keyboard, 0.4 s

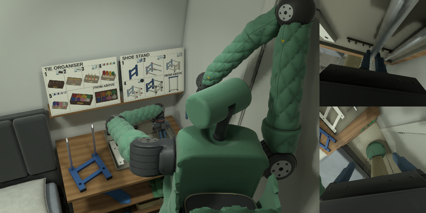R 260 998 1143, 0 100 0, 100 0 4, 110. L 125 1522 1486, 20 79 -57, 91 6 40, 15. Base. Camera 1579, 4 64 77, 100 -7 0

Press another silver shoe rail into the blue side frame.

R> a1 L> a74 r26 s55 i5 q8 j18 x15
